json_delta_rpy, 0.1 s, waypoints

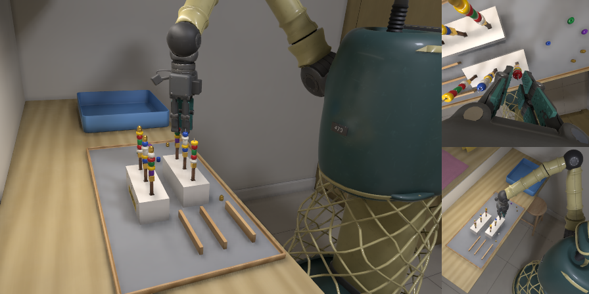R 629 -184 173, 0 0 -100, -64 -76 0, 21. Camera 1023 678 499, -48 -79 -38, -87 50 6

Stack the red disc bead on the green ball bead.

{"arm": {"position": {"x": 0.1, "y": -0.1, "z": 1.0}, "grip": 0.26}}
